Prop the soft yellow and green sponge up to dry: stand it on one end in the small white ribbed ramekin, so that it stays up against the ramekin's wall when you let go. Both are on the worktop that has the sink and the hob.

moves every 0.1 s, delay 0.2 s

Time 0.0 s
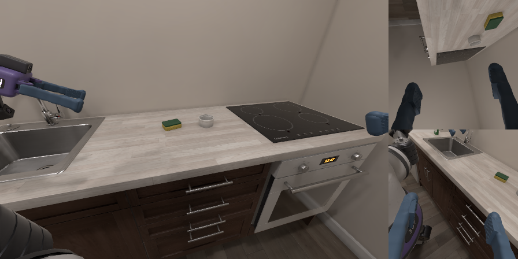C528 R549519280419543539547509588100e626566239 L430526338573550546445503584100e363550256

hold
L502504508500500501500
L506510520499500504500
L510516532498500506500
L514521542497500508500
L514522548497500509500
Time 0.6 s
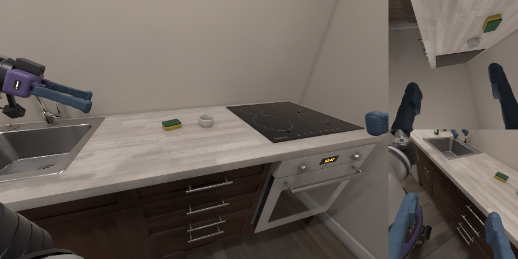C528 R549519280419543539547509588100e626566240 L431529344571553546445501584100e363548259

L514521549497500509500
L514520549498500508500e510494551
L514520550498500508500e514501553
L514522550497500509500
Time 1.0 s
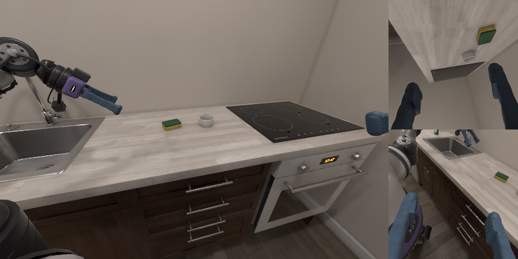C528 R549519280419543539547509588100e626566239 L437539365564564542446499584100e364540278

L514522549497500509500
L515523548498500509500
L515524547498500509500
L515527546497500509500
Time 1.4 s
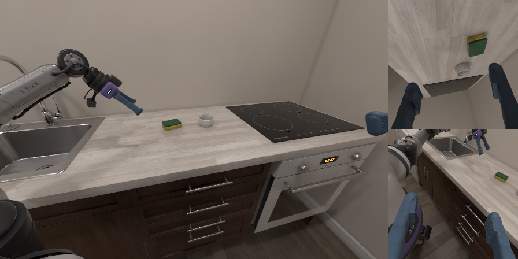C528 R549519280419543539547509588100e626566239 L444548386556574538448496585100e372541302

L516529544497500509500
L516529540498500509500
L515528535499500508500
L512523527499500506500
